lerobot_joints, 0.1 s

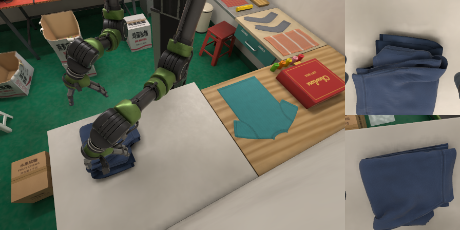R joints -25 10 107 -35 -94 -128, 527 -84 253, 0 0 -100, -80 60 0, 126, tips 0 -75 146, 12 74 147, -12 74 147. L joints -1 29 78 24 -72 144, 697 166 247, 2 -2 -100, 80 -60 3, 124, tips 0 70 147, 12 -71 148, -12 -71 148. Torso joints 758. Base. Camera 733 429 865, -46 -20 -87, -48 87 5
{"right_j1.pos": -24.9, "right_j2.pos": 10.0, "right_j3.pos": 106.6, "right_j4.pos": -34.7, "right_j5.pos": -93.9, "right_j6.pos": -127.8, "right_grip.pos": 100, "right_thumb_x.pos": 0.0, "right_thumb_y.pos": -75.3, "right_thumb_z.pos": 145.7, "right_index_x.pos": 11.5, "right_index_y.pos": 74.4, "right_index_z.pos": 146.7, "right_middle_x.pos": -11.5, "right_middle_y.pos": 74.4, "right_middle_z.pos": 146.7, "left_j1.pos": -0.8, "left_j2.pos": 28.7, "left_j3.pos": 77.7, "left_j4.pos": 24.5, "left_j5.pos": -72.3, "left_j6.pos": 143.8, "left_grip.pos": 98, "left_thumb_x.pos": 0.0, "left_thumb_y.pos": 70.0, "left_thumb_z.pos": 147.3, "left_index_x.pos": 11.5, "left_index_y.pos": -70.9, "left_index_z.pos": 147.9, "left_middle_x.pos": -11.5, "left_middle_y.pos": -70.7, "left_middle_z.pos": 148.1, "t1.pos": 758.5, "forward.pos": 0.0, "left.pos": 0.0, "turn_left.pos": 0.0}

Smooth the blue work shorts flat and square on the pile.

{"right_j1.pos": -24.9, "right_j2.pos": 10.0, "right_j3.pos": 106.7, "right_j4.pos": -34.7, "right_j5.pos": -93.9, "right_j6.pos": -127.9, "right_grip.pos": 100, "right_thumb_x.pos": 0.0, "right_thumb_y.pos": -75.2, "right_thumb_z.pos": 145.7, "right_index_x.pos": 11.5, "right_index_y.pos": 74.2, "right_index_z.pos": 146.8, "right_middle_x.pos": -11.5, "right_middle_y.pos": 74.3, "right_middle_z.pos": 146.8, "left_j1.pos": 1.2, "left_j2.pos": 23.8, "left_j3.pos": 81.6, "left_j4.pos": 29.4, "left_j5.pos": -69.1, "left_j6.pos": 141.0, "left_grip.pos": 94, "left_thumb_x.pos": 0.0, "left_thumb_y.pos": 71.0, "left_thumb_z.pos": 145.3, "left_index_x.pos": 11.5, "left_index_y.pos": -70.9, "left_index_z.pos": 145.9, "left_middle_x.pos": -11.5, "left_middle_y.pos": -70.7, "left_middle_z.pos": 146.1, "t1.pos": 758.5, "forward.pos": 0.1, "left.pos": -0.1, "turn_left.pos": 0.0}
